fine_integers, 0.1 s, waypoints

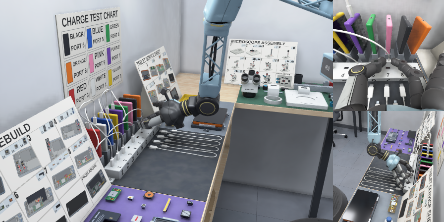R 815 -95 79, 87 -24 -43, -26 -97 0, 9, tips 0 -17 175, 30 126 155, 0 15 177, -30 126 155. Base. Camera 640 1054 574, 7 -93 -36, -100 -8 1
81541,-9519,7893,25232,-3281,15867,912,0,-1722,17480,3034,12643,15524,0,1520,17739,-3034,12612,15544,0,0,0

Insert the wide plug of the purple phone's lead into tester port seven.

81541,-9519,7493,25233,-3280,15871,0,0,499,16442,3034,12673,15495,0,-2021,15796,-3034,12642,15516,0,2,3
